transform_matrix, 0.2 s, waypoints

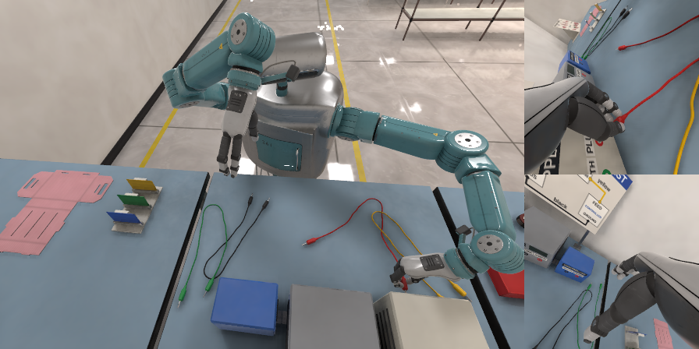R 494 45 1189, 0 0 -100, 100 0 0, 96, tips 15 -12 123, 21 106 124, 4 106 125. L 497 493 879, 13 4 -99, -31 95 0, 7, tips 16 -34 125, 23 -56 126, 4 -57 125. Base. Camera 810 245 1556, -57 -29 -77, -41 91 -4
right matrix: 0.001 1.000 0.000 0.494 1.000 -0.001 0.001 0.045 0.001 0.000 -1.000 1.189; gripper: 0.096; thumb: 0.015 -0.012 0.123; index: 0.021 0.106 0.124; middle: 0.004 0.106 0.125
left matrix: -0.943 -0.307 0.127 0.497 -0.304 0.952 0.040 0.493 -0.133 -0.001 -0.991 0.879; gripper: 0.007; thumb: 0.016 -0.034 0.125; index: 0.023 -0.056 0.126; middle: 0.004 -0.057 0.125
base: 0.000 0.000 0.000

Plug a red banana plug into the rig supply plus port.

right matrix: 0.000 1.000 0.000 0.494 1.000 0.000 0.002 0.045 0.002 0.000 -1.000 1.189
left matrix: -0.943 -0.307 0.130 0.508 -0.304 0.952 0.041 0.496 -0.136 -0.001 -0.991 0.879; gripper: 0.000; thumb: 0.019 -0.059 0.115; index: 0.020 -0.040 0.119; middle: 0.004 -0.049 0.121
